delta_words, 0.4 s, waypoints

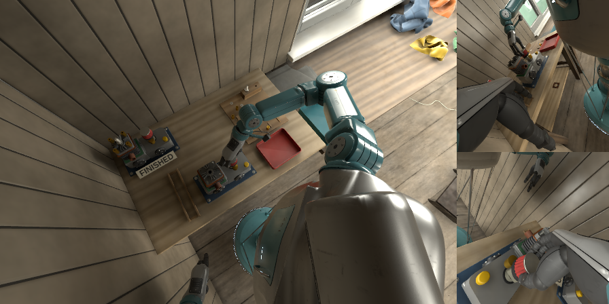R -12 837 278, -5 100 -1, -68 -4 -74, 37, tips 15 19 124, 24 70 125, 6 71 124. L -103 819 -133, 0 100 0, -4 0 -100, 64, tips 15 7 124, 15 -100 125, 7 -44 75. Base. Camera 993, -3 94 35, 100 3 0

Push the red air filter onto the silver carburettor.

R down 5 away 1 tipaway 0 close 15t502526494i498489498m500489497 L left 1 away 1 tipaway 0 open 1t500500500i500499500m500500500 B500500500
